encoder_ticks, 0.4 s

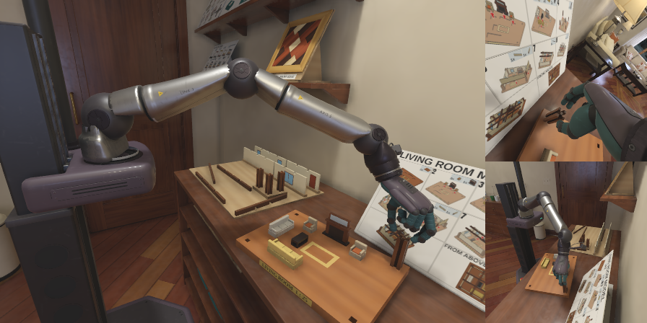R joints 23 74 -25 42 -8 42 60, 652 -453 126, 1 0 -100, 16 -99 1, 33, tips 15 23 124, 23 71 126, 6 70 126, -10 41 62, -22 39 56. Torso joints 695. Base. Camera 71 -690 460, 46 83 -32, 88 -48 2
2307,2889,1760,2529,1956,2531,2736,33,15,23,124,23,71,126,6,70,126,-10,41,62,-22,39,56,695,0,0,2048

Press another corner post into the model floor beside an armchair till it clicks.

2226,2754,1786,2759,1929,2390,2658,33,15,23,124,23,70,126,6,70,126,-10,41,66,-22,39,58,695,0,0,2048
